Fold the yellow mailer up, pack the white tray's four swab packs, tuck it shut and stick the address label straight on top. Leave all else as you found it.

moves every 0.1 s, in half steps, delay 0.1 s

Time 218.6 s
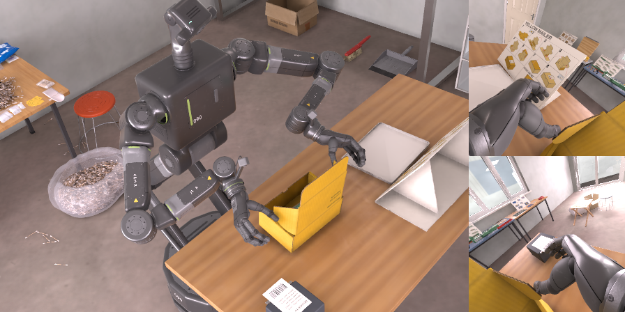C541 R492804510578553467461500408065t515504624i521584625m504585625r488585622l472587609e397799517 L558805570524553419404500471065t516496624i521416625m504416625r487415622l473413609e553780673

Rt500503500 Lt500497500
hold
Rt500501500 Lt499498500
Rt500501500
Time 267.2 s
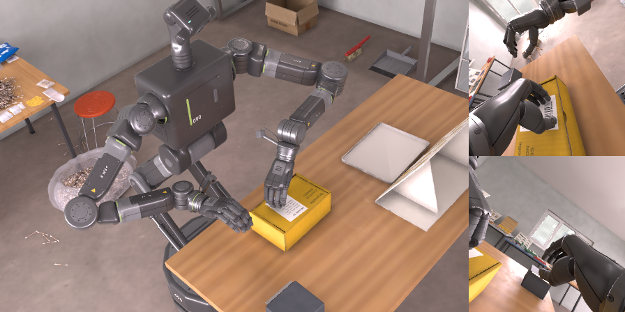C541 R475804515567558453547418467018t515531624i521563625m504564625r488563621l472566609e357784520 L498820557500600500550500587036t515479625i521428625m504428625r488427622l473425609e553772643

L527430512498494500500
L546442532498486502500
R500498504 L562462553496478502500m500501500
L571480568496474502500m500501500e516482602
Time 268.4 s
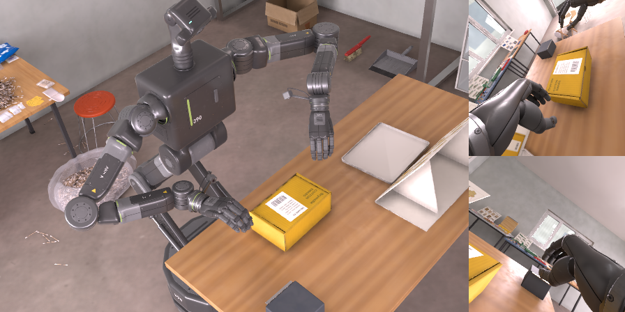C541 R475804515567558453547418467018t515531624i521563625m504564625r488563621l472566609e357785520 L535803590500600492506508600035t515478625i521428625m504428625r488427622l473425609e553761691

hold
L502500500
L500500496500500500500
hold
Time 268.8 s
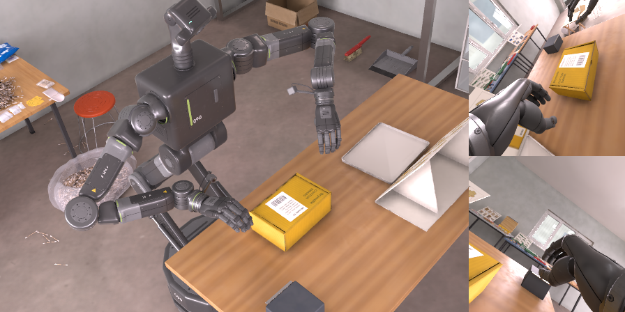C541 R475804516567558453547418467018t515531624i521563625m504564625r488563621l473566609e357785520 L539803593500600491500509600035t515478625i521428625m504428625r488427622l473425609e550759699

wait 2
R500498502
R500498504 L500500500
hold
L500500500
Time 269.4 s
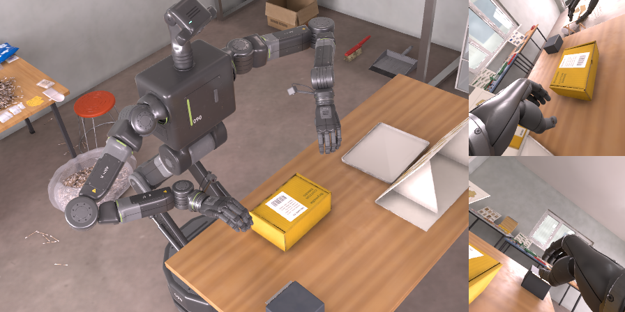C541 R475804516567558453547418467018t515531624i521563625m504564625r488563621l472566609e358785520 L539803593500600491500509600035t515478625i521428625m504428625r488427622l473425609e550760699

hold
hold
R498484500t500495500i500504500m500504500r500505500l500504500 L500486498t500504500i500497500m500496500r500497500l500497500
R498470500t500490500i500510500m500510500r500510500l500510500 L500470500t500509500i500491500m500491500r500491500l501494500
R500464498t500485500i500515500m500514500r500515500l500513500 L500462500t500510500i500491500m500491500r500491500l500491500
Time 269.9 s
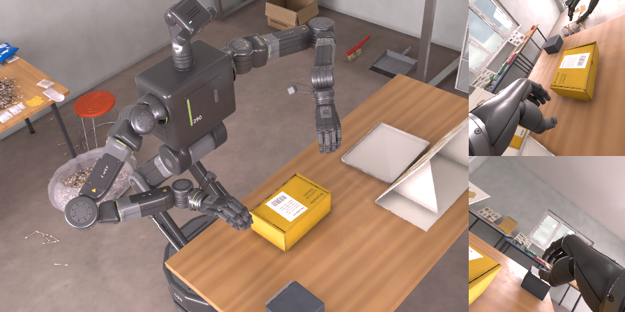C541 R475802516567558453547418467023t515528624i521566625m504566625r488566621l473568609e357784520 L539801593500600491500509600039t515480625i521426626m504426625r488425622l473423609e550759699

R500466500m500511500l500510500 L500466500m500494500e502486498
R500478500l500507500 L500478500e500488496
Lr500499500
R500498500
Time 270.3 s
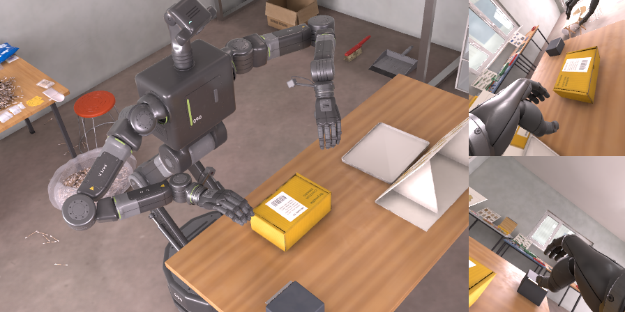C541 R475797516567558453547418467049t515515624i521579625m504579625r488579621l473581609e357782519 L539795593500600491500509600055t515489625i521418626m504418625r488418622l473415609e550757699

hold
hold
hold
hold
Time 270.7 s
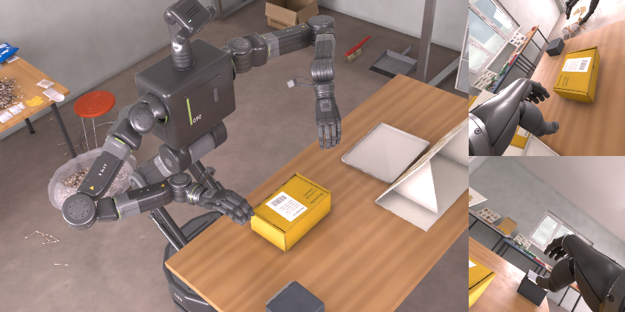C541 R475797516567558453547418467049t515515624i521579625m504579625r488579621l473582609e357781519 L539795593500600491500509600056t515489625i521418626m504418625r488417622l473415609e550757699

hold
hold
hold
hold
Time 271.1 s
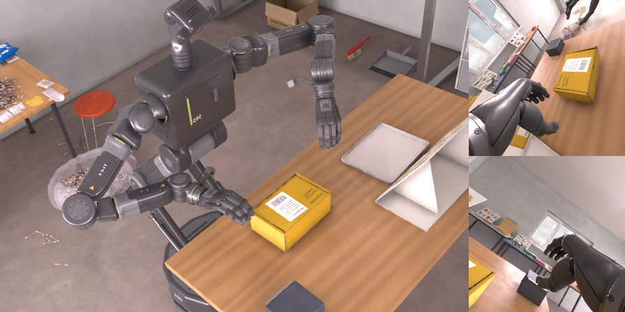C541 R475797516567558453547418467049t515515624i521579625m504579625r488579621l473582609e357781519 L539795593500600491500509600056t515489625i521418626m504418625r488417622l473415609e550757699

done
